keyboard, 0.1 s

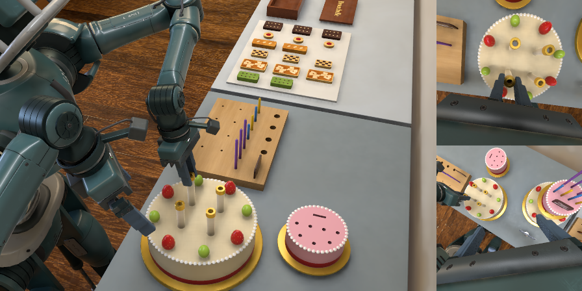R -133 572 523, 38 91 18, 43 0 -90, 110. L -65 789 796, 20 98 -8, -35 0 -94, 21. Base. Camera 1822, 0 66 75, 100 0 0

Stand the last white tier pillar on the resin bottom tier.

L> f2 x6
